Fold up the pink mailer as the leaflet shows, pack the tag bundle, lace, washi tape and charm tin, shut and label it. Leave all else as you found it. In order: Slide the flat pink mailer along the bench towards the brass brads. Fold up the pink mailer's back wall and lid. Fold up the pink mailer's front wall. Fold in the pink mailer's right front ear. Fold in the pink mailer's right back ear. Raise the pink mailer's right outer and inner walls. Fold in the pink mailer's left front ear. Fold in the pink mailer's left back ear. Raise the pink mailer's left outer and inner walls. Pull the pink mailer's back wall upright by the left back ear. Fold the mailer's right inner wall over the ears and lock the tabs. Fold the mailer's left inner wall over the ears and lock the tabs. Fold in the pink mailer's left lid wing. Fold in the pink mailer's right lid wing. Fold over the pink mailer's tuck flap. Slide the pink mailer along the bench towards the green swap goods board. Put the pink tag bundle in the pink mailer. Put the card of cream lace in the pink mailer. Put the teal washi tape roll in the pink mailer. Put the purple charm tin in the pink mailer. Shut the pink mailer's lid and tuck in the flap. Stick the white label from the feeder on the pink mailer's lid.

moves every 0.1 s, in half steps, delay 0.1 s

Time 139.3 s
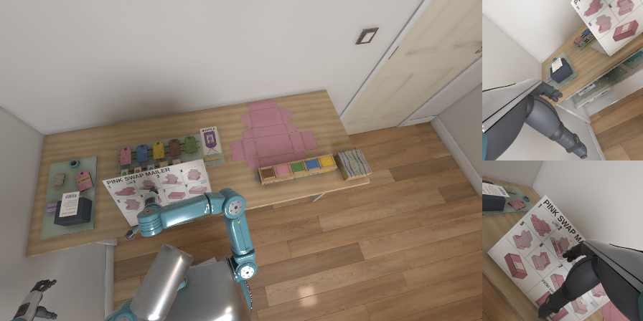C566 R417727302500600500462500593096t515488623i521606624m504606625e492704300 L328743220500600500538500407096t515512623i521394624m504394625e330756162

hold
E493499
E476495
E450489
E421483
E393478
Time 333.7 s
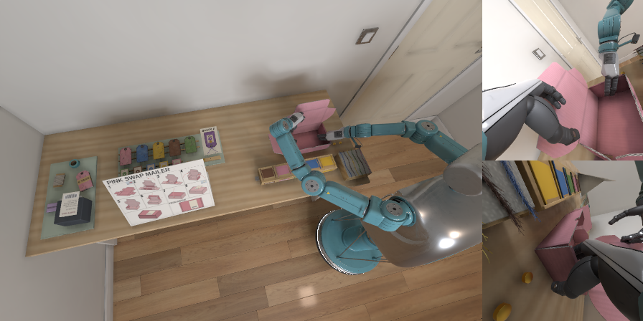C566 R628779416491586551401499484043t513523624i521581625m505580626e727730393 L576743411525593526437536431057t515490624i521418625m504417625e582728328

R502472489517498503500t501480500i500518499m500518500 L500500500502504501500
R502466488521500503500t501484501i500512499m500514500
R502468488520500505500t500484499i500506499 L500500500501502498500
R502466488519500504500 L498502499503502499500
R502466488519500504500 L500502500503504499500
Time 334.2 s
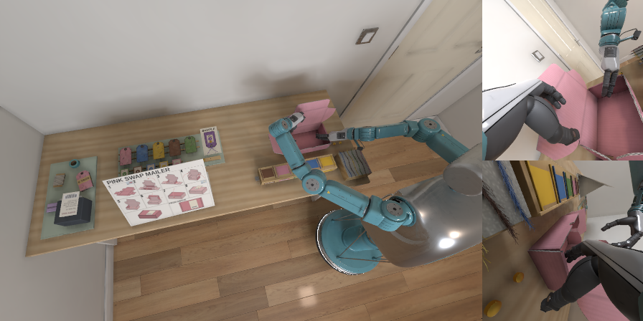C566 R628772414488578562401498483096t515494625i521605624m504605626e729728395 L576743411525593526435536433057t515489624i521418625m504417625e582727329

R502466488521500503500 L500500500
R504466489520500505500 L500498500500502500500
R503462490518502505500 L500500500500504500500
R503458490513506505500 L500502500501504498500
R501462494502510504500
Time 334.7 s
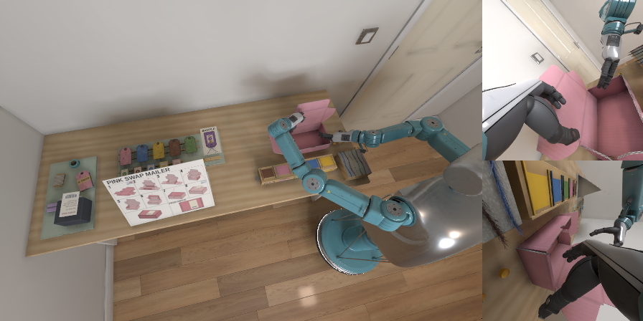C566 R629762411485565574401497483096t515488623i521606624m504606625e730726395 L576743411526593527434537435057t515490624i521418625m504417625e583727330

R501472498491514504500 L498500499503502499500
R502480501486514504500
R502484504486514504500e494488499 L500500500503504499500
R502486504485514503500
R501484503484514504500 L500500500500504500500
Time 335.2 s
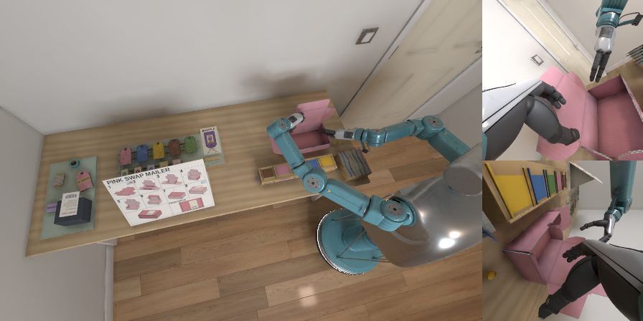C566 R630755411491569572400493495096t515488623i521606624m504606625e728723395 L576743411528592528432539438057t515490624i521418625m504417625e583726331

R501484503484514504500e496480500
R502484504485514503500e496468500 L500500500501502498500
R504482505485514503500e496470500 L500500500503502499500
R502482504485512503500e498472499 L500500500503504499500
R504480505484512504500e498468499
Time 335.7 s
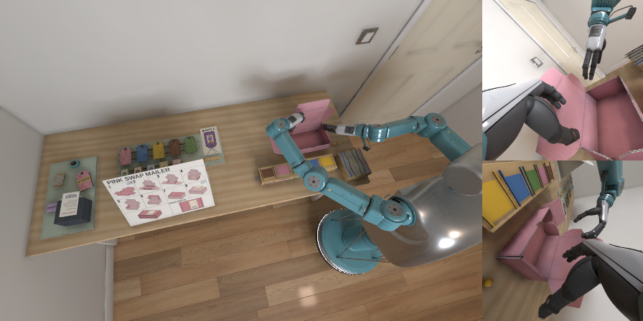C566 R630751411497579562401490509096t515488623i521606624m504606625e727717395 L576743411529591528431540440057t515490624i521418625m504417625e584725332

R503474506485514505500e498470499
R508468507486514504500e503468499
R508464507485512503500e501460498
R507462508487510502500e502464497
R506468506490508501500
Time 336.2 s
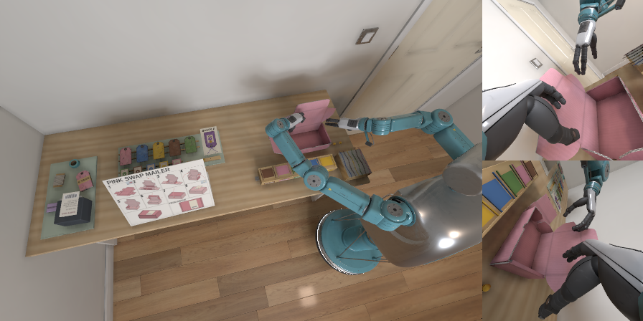C566 R632744412501586550403488522096t515488623i521606624m504606625e727708394 L576743411530591528430541441057t515490624i521418625m504417625e584725332

R503480502495506501500
R502492501
hold
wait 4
L500498500
hold
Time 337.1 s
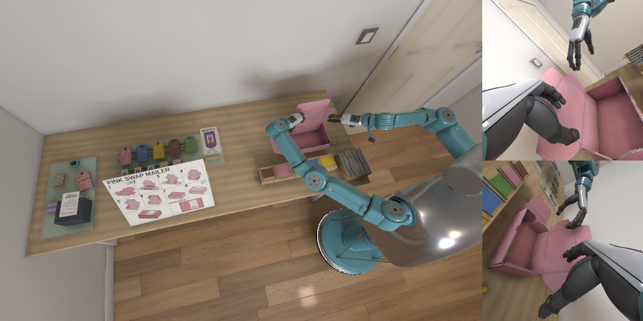C566 R633739413502589546404489526096t515488623i521606624m504606625e727705394 L576743411530591528430541441057t515490624i521418625m504417625e584725332

hold
hold
B500504501
B502514503
B503529506
B505543509
